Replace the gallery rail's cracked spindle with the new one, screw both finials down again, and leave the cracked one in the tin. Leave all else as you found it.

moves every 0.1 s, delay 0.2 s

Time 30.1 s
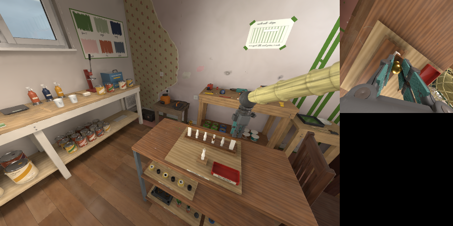C528 R605614393500600500503500400022e621500287

R499500501501445500500
R499500501501445500500e527523495
R499500501501444501500
R499500501501445501500
R499500501501445501500e521521497
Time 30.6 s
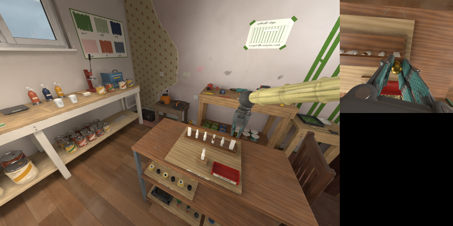C528 R605614393500600499587499451022e634510285

R500500500501444501500
R500500500501445501500e519522497
R500500500501445501500
R500500500501445501500e515520498
R499500500501445500500
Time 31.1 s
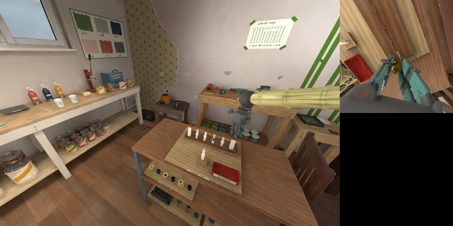C528 R605614393500600499587500548022e643521284

R499500500501445500500e512519499
R500500500501446500500
R500500500501447500500e510517500
R499499500500447500500
R500498500500448500500e507514501
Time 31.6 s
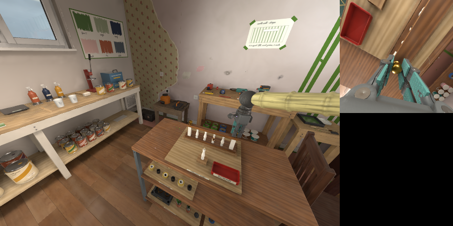C528 R605614393500600500505500600022e649530283

R499497500500449500500
R500498500500464500500
R499499500500484500500
hold
hold
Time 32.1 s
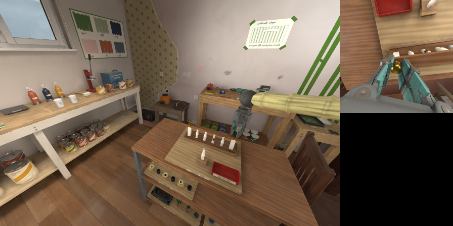C528 R605613393500600499438500578022e651534283

R500497500
R500495500
R499490500e501499498
R497486499500502500500e500497498
R490486499500509500500e496492500
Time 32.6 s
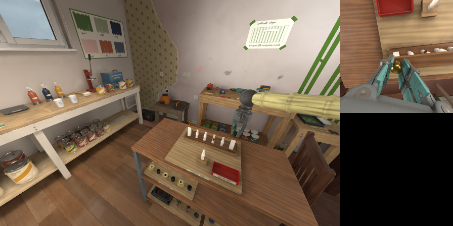C528 R605611393500600500438500578022e651534283

R480490499500517500500e491489504
R467497499500527500500e486486509
R456504498500535500500e481484513
R450512497499540500500e477485517
R449518497499543500500e474486520
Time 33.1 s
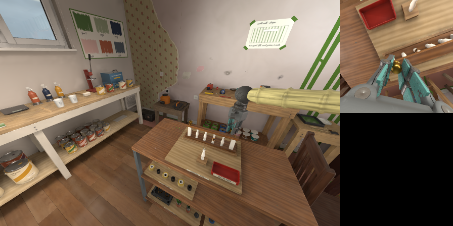C528 R591608392500600500472500596022e646528286

R449521497500543500500e473486520
R450523497500543500500e470486521
R450524496500544501500e467487522
R451525497500544501500e464487522
R451525497500543500500e461488523
